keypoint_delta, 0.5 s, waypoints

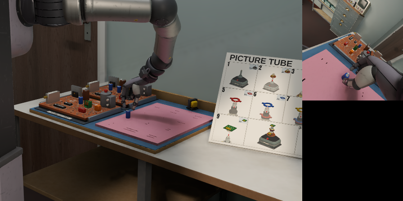R -60 483 1563, -13 98 -16, -78 0 62, 15, tips 13 20 105, 13 59 105, 6 37 62, -9 33 56. Base. Camera 550, 1 28 96, 100 -3 0

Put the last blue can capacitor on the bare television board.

R499523505496500501502500494t500500500i500500500m500500500r500500500 B500500500
